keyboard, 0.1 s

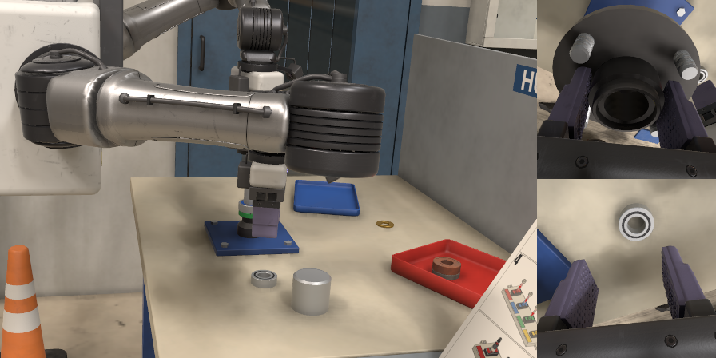R 18 371 1043, 0 100 0, -6 0 -100, 58. L -11 259 1229, 0 100 0, 58 0 -81, 58. Base. Camera 471, 2 28 96, 100 -6 0

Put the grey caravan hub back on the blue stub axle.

R> d1 f15 s3 e1 L> f3 s3 x10
